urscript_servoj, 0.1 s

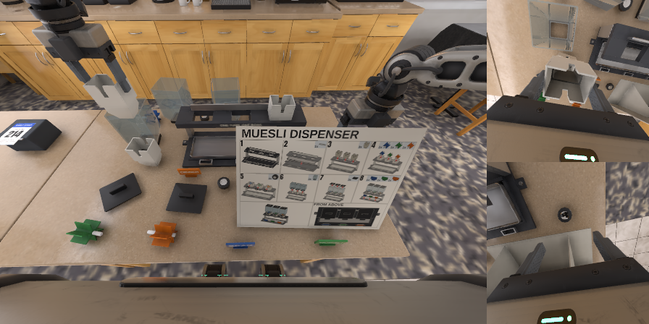R joints 109 57 -124 95 -81 71 32, 460 -330 931, 0 0 -100, 2 -100 0, 92. L joints 113 50 -109 76 -76 93 23, 511 343 1068, 0 0 -100, -1 -100 0, 75. Torso joints 429. Base. Head 0 54. Camera 113 0 1292, 58 0 -81, 0 -100 0
servoj([1.9031, 0.9960, -2.1705, 1.6516, -1.4071, 1.2435, 0.5531]) # right
rq_move(42) # right
servoj([1.9743, 0.8813, -1.8967, 1.3283, -1.3250, 1.6276, 0.3981]) # left
rq_move(81) # left
set_torso([0.429])
set_base([0.000, 0.000, 0.0000])
set_head([-0.0001, 0.9496])

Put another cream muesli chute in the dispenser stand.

servoj([1.9046, 0.9970, -2.1700, 1.6518, -1.4059, 1.2448, 0.5522]) # right
servoj([1.9654, 0.7484, -1.9071, 1.2876, -1.2729, 1.5939, 0.4867]) # left
rq_move(105) # left
set_base([0.000, 0.000, -0.0001])
